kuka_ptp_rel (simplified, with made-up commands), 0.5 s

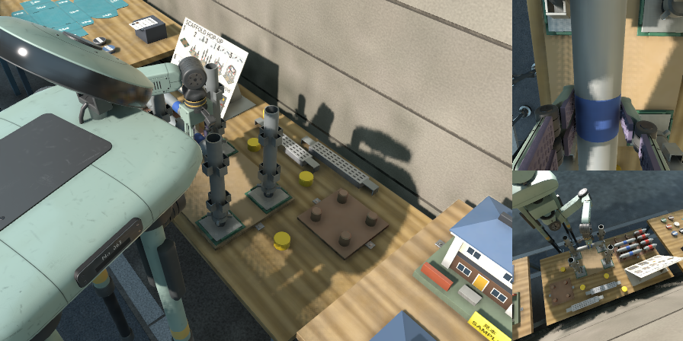R joints -89 106 76 126 70 91 69, 567 146 904, 1 1 -100, 95 -31 1, 41. Torso joints 602. Base. Camera -206 -552 1770, 61 39 -69, 54 -84 0

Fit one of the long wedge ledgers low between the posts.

PTP_REL {A1 -2.38, A2 -0.40, A3 -1.14, A4 4.31, A5 -0.51, A6 -0.47, A7 -1.95}
GRIP(31.9)
